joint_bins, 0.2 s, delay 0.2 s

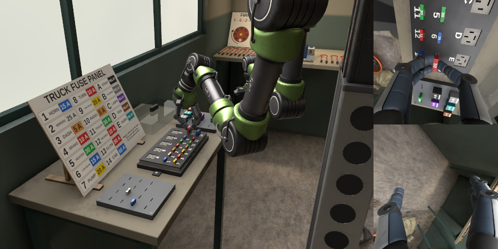R joints 57 -6 114 -6 -109 -9, 299 -581 1, 34 -52 -78, 55 -57 61, 126, tips 0 -75 146, 12 74 147, -12 74 147. L joints -49 13 104 -24 -95 -136, 412 -114 61, -14 -1 -99, 99 3 -14, 3, tips 0 10 144, 12 -10 146, -12 -11 146. Torso joints 608. Base. Camera 12 938 572, 33 -85 -41, -93 -36 0

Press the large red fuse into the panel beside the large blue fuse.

128 128 127 128 128 128 255 128 128 128 128 128 128 128 128 128 128 127 124 128 132 130 0 128 128 128 128 128 128 128 128 128 128 128 128 128
